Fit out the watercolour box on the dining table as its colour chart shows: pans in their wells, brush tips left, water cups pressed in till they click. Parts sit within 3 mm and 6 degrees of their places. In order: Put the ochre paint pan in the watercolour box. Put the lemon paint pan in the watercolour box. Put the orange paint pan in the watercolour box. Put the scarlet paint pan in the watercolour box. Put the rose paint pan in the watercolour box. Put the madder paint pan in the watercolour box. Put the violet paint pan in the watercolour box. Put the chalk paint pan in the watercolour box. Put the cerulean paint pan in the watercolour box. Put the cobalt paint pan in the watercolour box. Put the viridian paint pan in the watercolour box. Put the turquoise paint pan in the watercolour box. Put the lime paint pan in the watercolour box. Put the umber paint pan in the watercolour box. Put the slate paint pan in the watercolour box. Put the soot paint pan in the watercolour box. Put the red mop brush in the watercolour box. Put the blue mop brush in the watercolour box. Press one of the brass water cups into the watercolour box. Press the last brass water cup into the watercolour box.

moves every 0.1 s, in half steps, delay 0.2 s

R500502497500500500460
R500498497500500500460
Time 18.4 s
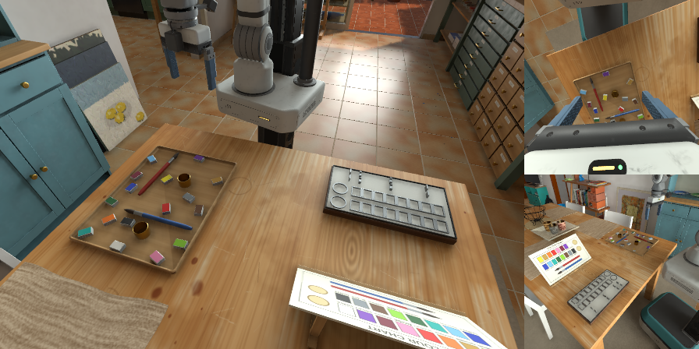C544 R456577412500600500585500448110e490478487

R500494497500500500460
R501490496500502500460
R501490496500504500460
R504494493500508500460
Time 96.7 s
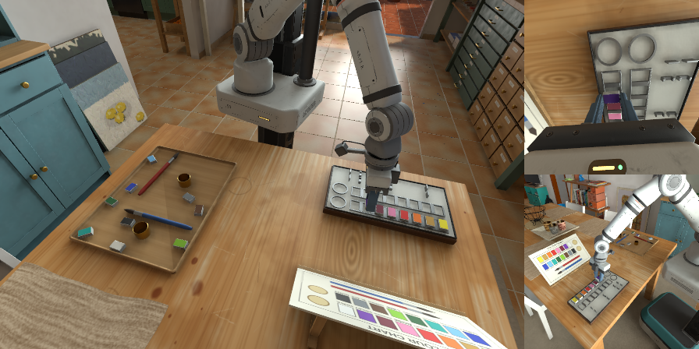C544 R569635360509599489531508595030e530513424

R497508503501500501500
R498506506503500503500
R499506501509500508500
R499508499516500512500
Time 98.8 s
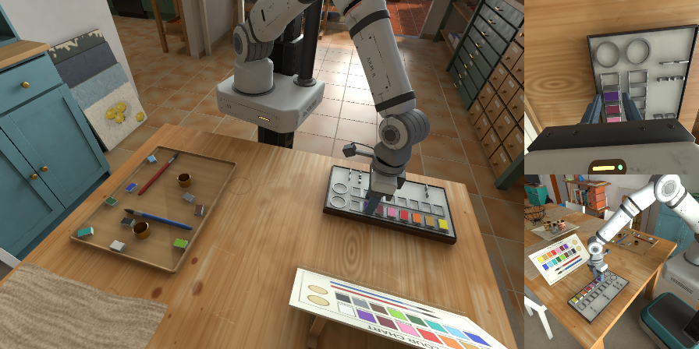C544 R567633361500600500533500594039e531516423

R411502483500528500500
R397504481500530500500
R391504481500530500500
R390504480501530501500
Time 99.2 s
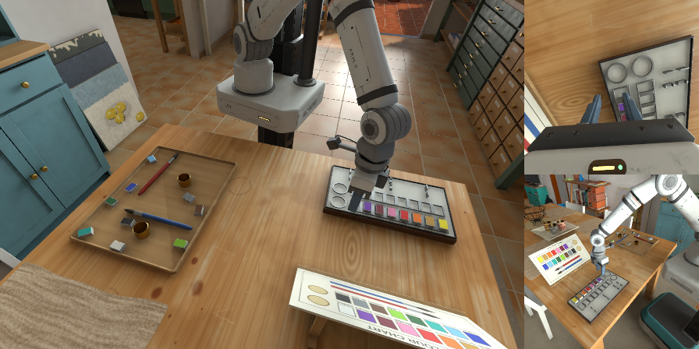C544 R552631358500600500551500586039e521512421

R390502480501530501500
R388504481500530500500
R388504481500530500500
R387504480500530500500
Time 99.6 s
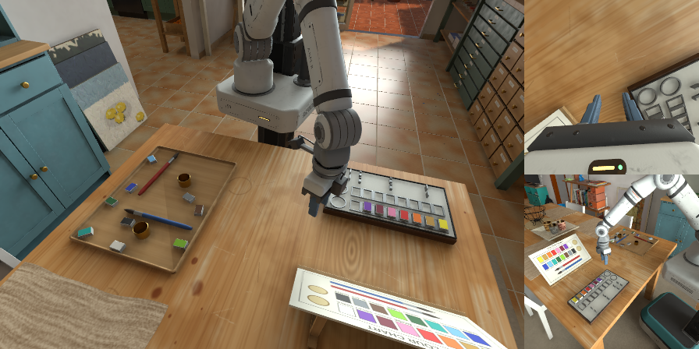C544 R528631354500600501569499572039e509510419

R390504480501528501500
R390502480500528503500
R390502480499530501500
R390504480500530500500
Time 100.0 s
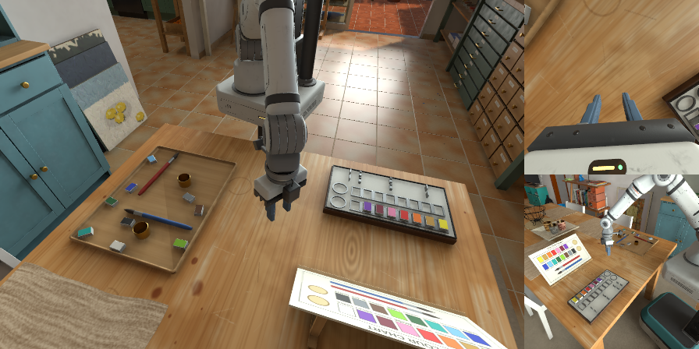C544 R504631350501600501583499555039e496510417

R387504480500530500500
R388504478499530501500
R388502481500528503500
R388504481501528501500
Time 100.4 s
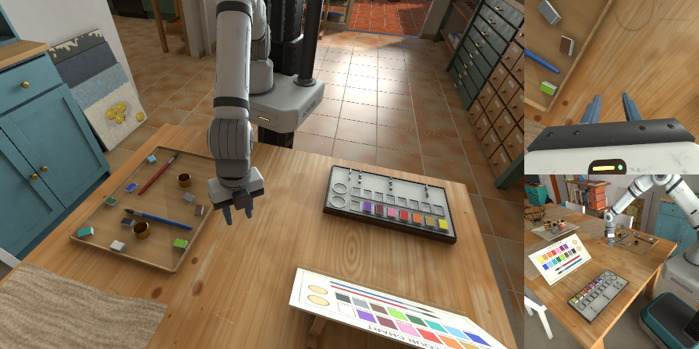C544 R479631346501600500594499535039e484513415

R390506480500530500500
R390504480499530501500
R390502480499530501500
R390502480500530500500
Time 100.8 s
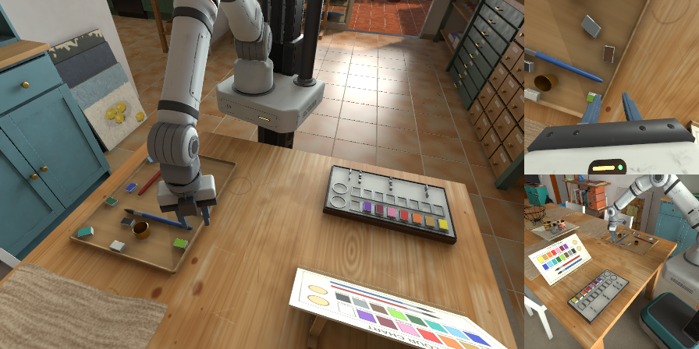C544 R455631342501600500599499513039e471518413

R388504481501530501500
R391506481501530501500
R403506483500530500500
R418510486500528500500
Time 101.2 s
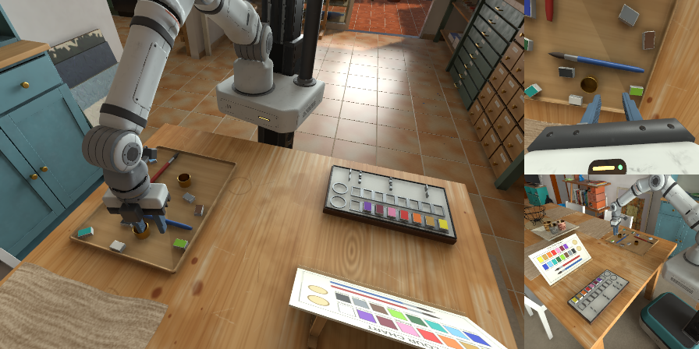C544 R431631338500600500600500491039e459527411

R446518489499526501500
R470524492499522501500
R486522495500514500500
R494516498500506500500
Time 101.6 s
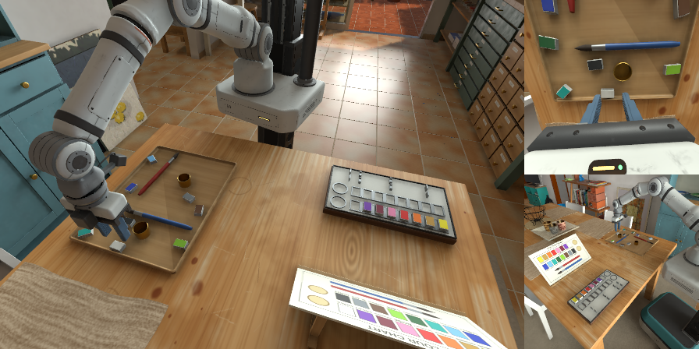C544 R416633335500600500596500470039e452534410

R500510497
hold
hold
hold
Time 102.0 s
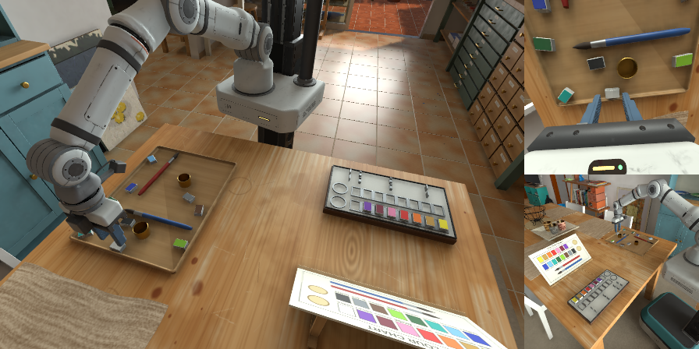C544 R415636335500600500594500466039e452536409

R501516499
R503528500
R501532499
R501526499
R500520500
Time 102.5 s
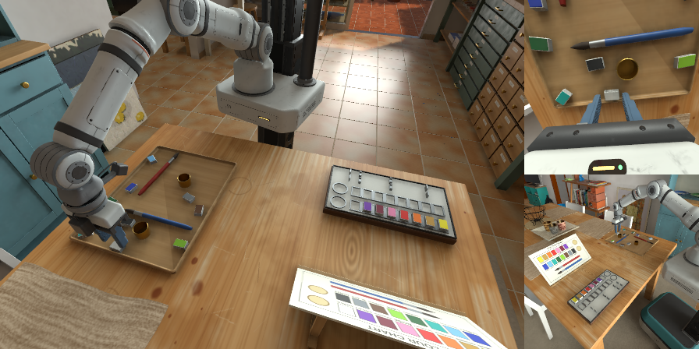C544 R415639335500600500594500466039e451538408

R500512500
R500508497
R500504497
hold
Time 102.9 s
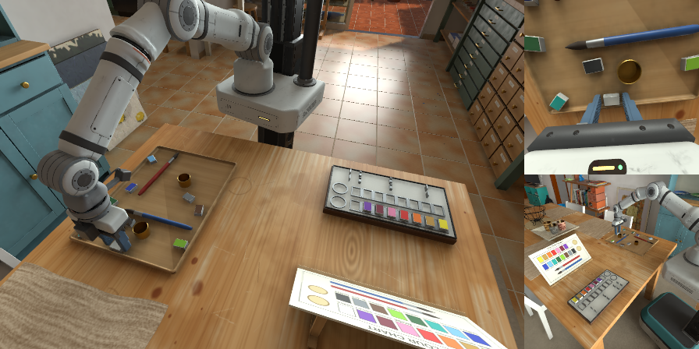C544 R415642335500600500594500466039e451539408

hold
R499504499500500500489
hold
R501504499
hold
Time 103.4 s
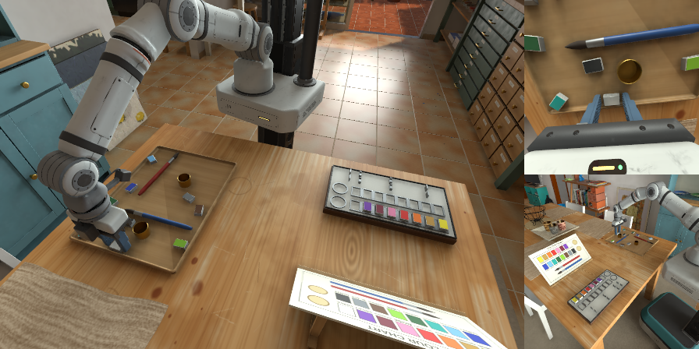C544 R415642335500600500594500466035e451539408

R501502499
R499494499
R499482499
R501464499500498500500
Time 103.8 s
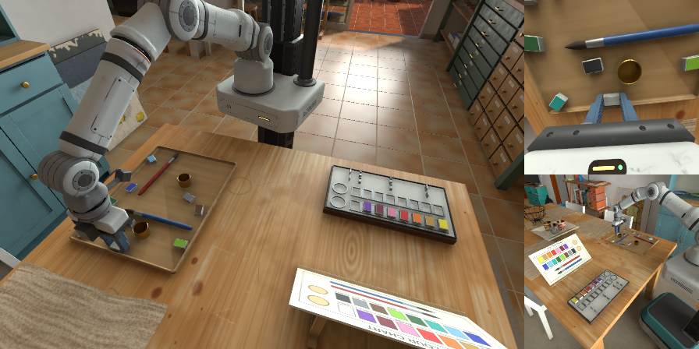C544 R415642335500600500594500466030e451538408

R506452500501496501500
R520456502501486501500
R539470505500476500500
R566486510500472500500
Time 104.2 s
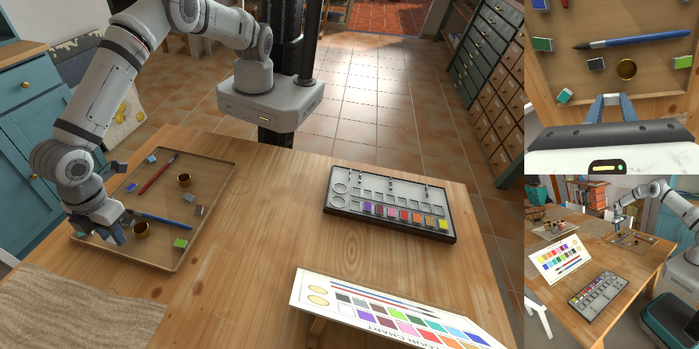C544 R416633335500600500595500469030e453532410

R586498515500470500500
R600502517499470501500
R607504518499470501500
R609502519499470501500
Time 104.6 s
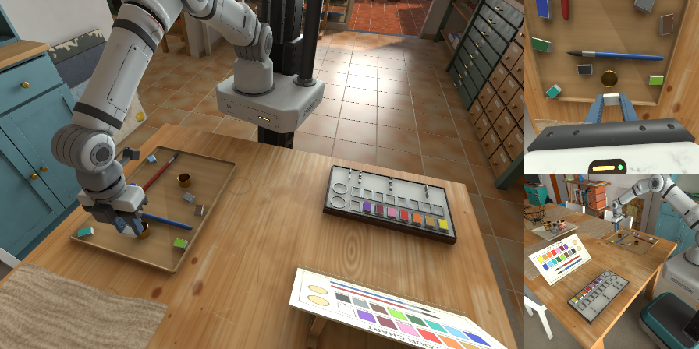C544 R431630338499600499599500490030e462522413

R609504519499470501500
R609504519497470500500
R610504518497468500500
R610502518497468500500
